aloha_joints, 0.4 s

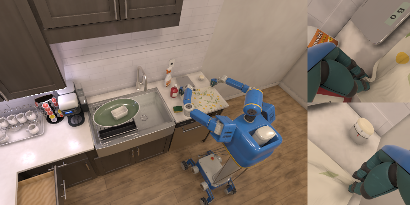R joints 63 49 -61 66 58 -53 36, 754 -266 942, -1 1 -100, 100 -2 -1, 0, tips 15 38 125, 22 50 125, 5 48 125. L joints 68 36 -63 62 50 -59 42, 764 154 941, -1 6 -100, -100 2 1, 0, tips 16 -37 125, 22 -51 126, 6 -52 126. Torso joints 656. Base. Camera -391 1103 2475, 57 -30 -77, -39 -92 7
[1.190, 0.629, -1.106, 1.074, 0.869, -1.028, 0.740, 0.00, 0.016, -0.037, 0.125, 0.022, -0.051, 0.126, 0.006, -0.052, 0.126, 1.098, 0.860, -1.066, 1.150, 1.021, -0.920, 0.632, 0.00, 0.015, 0.038, 0.125, 0.022, 0.050, 0.125, 0.005, 0.048, 0.125, 0.656, 0.000, 0.000, 0.000]

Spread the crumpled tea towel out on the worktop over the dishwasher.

[1.198, 0.610, -1.106, 1.033, 0.866, -1.013, 0.726, 0.00, 0.020, -0.076, 0.103, 0.018, -0.024, 0.111, 0.005, -0.038, 0.118, 1.105, 0.841, -1.066, 1.111, 1.023, -0.909, 0.611, 0.00, 0.020, 0.077, 0.103, 0.017, 0.022, 0.110, 0.005, 0.035, 0.118, 0.656, 0.000, 0.000, 0.000]
